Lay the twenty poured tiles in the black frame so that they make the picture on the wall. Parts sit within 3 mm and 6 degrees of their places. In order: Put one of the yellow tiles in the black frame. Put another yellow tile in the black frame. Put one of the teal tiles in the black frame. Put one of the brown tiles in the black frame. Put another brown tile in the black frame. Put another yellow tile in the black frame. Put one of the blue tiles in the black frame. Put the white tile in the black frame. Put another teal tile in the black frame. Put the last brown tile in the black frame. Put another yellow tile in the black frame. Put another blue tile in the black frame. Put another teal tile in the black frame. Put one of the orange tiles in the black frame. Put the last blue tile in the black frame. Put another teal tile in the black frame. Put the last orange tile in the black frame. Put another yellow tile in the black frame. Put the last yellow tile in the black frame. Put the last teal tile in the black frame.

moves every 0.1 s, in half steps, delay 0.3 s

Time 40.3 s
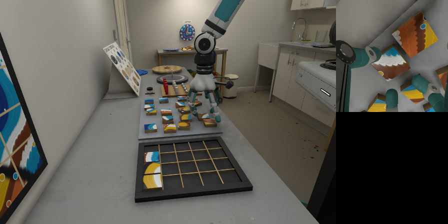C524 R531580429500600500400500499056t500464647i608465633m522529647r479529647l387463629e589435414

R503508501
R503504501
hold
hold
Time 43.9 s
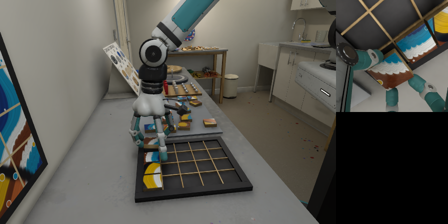C524 R483579377489599492401488491047t500468647i605466636m518525647r482525647l394465635e568453393

R503506501
R503502503
R504500505
R507498506
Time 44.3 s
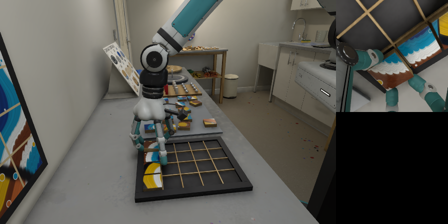C524 R483582377488599492401488491047t500468647i605466636m518525647r482525647l394465635e567454393

hold
R503498503
hold
hold
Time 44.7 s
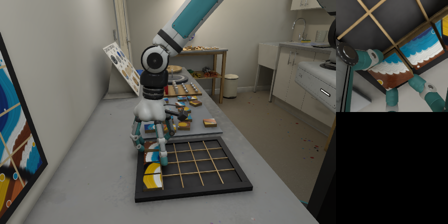C524 R483583378488599492401487491047t500469647i605466636m518526647r482526647l394465635e567454393

Rt500502499r500498499
Rt500501500m500499500r500499500
Rt500499500m500501500r499500500
Rr499501500
Rt500499500m501501500
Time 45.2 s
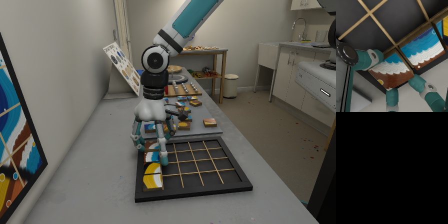C524 R483583378488599492401488491047t500468646i605466636m518526647r482526646l394465635e567454393

Rt500499500r499501500
Rt500497500m502502500r498503500
hold
hold
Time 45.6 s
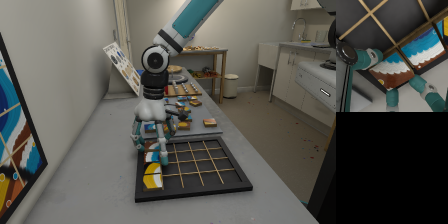C524 R483583378488599492401488491050t500467647i605466636m519527647r481527647l394465635e567454393

Ri504499497r499500500l497499497
R503494501i505498495m501501499l495499496
R503480503i506498495l494498495
R507464512
